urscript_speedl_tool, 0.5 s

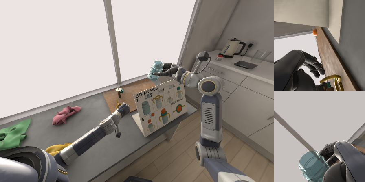R 104 225 434, -94 20 27, 27 -2 96, 53, tips 15 14 124, 21 82 125, 4 82 125, -12 79 121, -27 78 109. L -109 561 452, -32 53 79, -90 9 -42, 16, tips 15 -31 124, 24 -62 125, 6 -63 125, -10 -40 66, -21 -39 59. Base. Head 10 40. Camera 625, 0 65 76, 100 0 0

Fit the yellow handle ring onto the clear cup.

speedl(in_tool([0.000, 0.000, 0.000, 0.00, 0.00, 0.00]), a=5) # right
rq_move(153) # right
set_thumb([0.003, 0.000, 0.000]) # right
set_index([0.000, 0.000, 0.000]) # right
set_middle([0.000, 0.000, 0.000]) # right
set_ring([0.000, 0.003, 0.001]) # right
set_little([0.000, 0.000, 0.000]) # right
speedl(in_tool([0.000, -0.001, 0.025, 0.00, 0.00, 0.00]), a=5) # left
rq_move(232) # left
set_thumb([0.000, -0.011, 0.000]) # left
set_index([0.001, 0.010, 0.000]) # left
set_middle([0.000, 0.011, 0.000]) # left
set_ring([0.000, 0.000, 0.002]) # left
set_little([-0.001, 0.000, 0.001]) # left
set_base([0.000, 0.000, 0.000])
set_head([0.00, 0.00])
